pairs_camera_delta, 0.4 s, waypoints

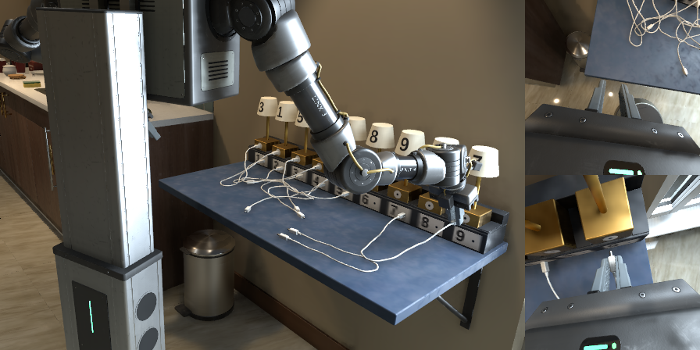R 523 118 1270, 31 76 57, 65 27 -71, 12. L -364 -135 1576, 42 67 61, 61 28 -74, 25. Base. Camera 604, 3 -94 -33

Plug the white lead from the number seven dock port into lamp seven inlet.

R: position x=+12 y=-2 z=+3 rotation rx=+0.0 ry=+0.0 rz=+0.0 grip=-12 | L: position x=+0 y=+0 z=+0 | base forward=+0 left=+0 turn_left=+0.1
